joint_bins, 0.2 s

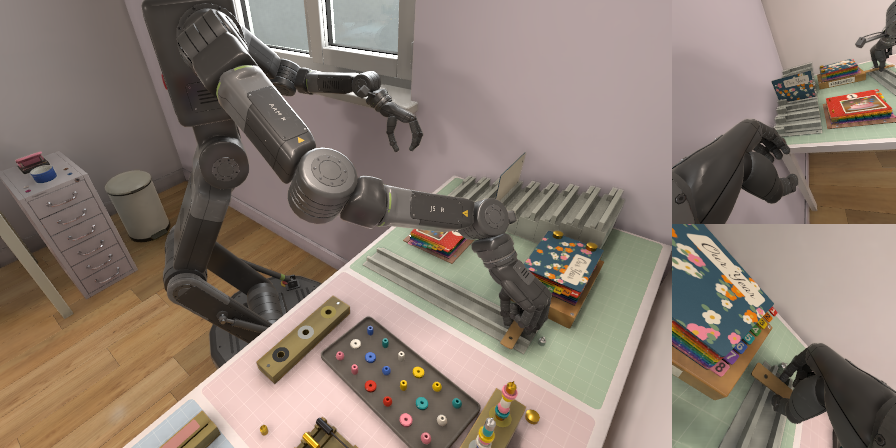R joints 28 54 -38 57 20 -58 69, 440 -647 23, -12 -14 -98, 51 -86 5, 10, tips 15 29 124, 16 65 125, 6 44 73, -10 40 65, -21 39 59. L joints 41 21 -58 86 52 -44 16, 491 -41 116, -6 -37 -93, -80 58 -18, 31, tips 15 -24 124, 21 -70 125, 4 -69 125, -12 -70 122, -28 -72 109. Torso joints 393. Base. Camera 1 -998 644, 21 77 -60, 95 -31 -7

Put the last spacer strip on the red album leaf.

128 129 128 130 129 127 128 25 128 128 128 128 127 128 128 128 128 128 128 127 128 128 128 128 128 128 128 128 128 128 82 128 128 128 128 128 128 128 128 128 128 128 128 128 128 128 128 128 128 128
